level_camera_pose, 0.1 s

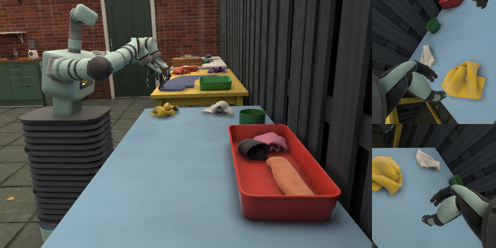R -162 232 1433, -17 99 -3, 98 17 14, 36, tips 13 15 105, 18 63 106, 3 64 106. L -145 233 1673, -16 99 5, -95 -17 27, 36, tips 13 -15 104, 18 -63 105, 3 -64 105. Base. Camera 425, -1 29 96, 100 4 0
R459558608483599497598517514036t500500500i500500500m500500500 L464558668484599505405483527036t500500500i500500500m500500500 B500500500

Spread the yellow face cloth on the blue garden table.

R460558608483599497598517514036t500501500 Li500499500 B499510499
